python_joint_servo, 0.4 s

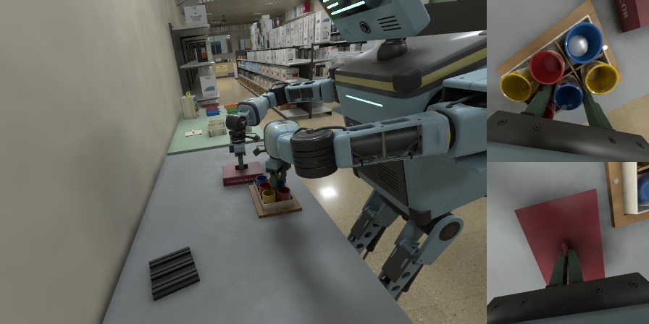R joints 97 59 -94 99 -97 78 -136, 479 -351 63, 0 0 -100, 7 100 0, 5. L joints 100 -10 -100 85 -98 81 51, 358 -139 63, 0 -1 -100, -71 -71 0, 58. Torso joints 472. Base. Camera 567 631 546, -9 -90 -43, -98 15 -10
right.servo_j([1.701, 1.037, -1.634, 1.725, -1.693, 1.368, -2.373])
right.gripper.move(0.005)
left.servo_j([1.738, -0.167, -1.737, 1.482, -1.705, 1.410, 0.888])
left.gripper.move(0.058)
torso.move(0.472)
base.move(0.000, 0.000, 0.000)

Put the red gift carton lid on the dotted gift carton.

right.servo_j([1.828, 1.059, -1.616, 1.782, -1.613, 1.482, -2.333])
right.gripper.move(0.000)
left.servo_j([1.809, -0.090, -1.675, 1.593, -1.651, 1.467, 0.907])
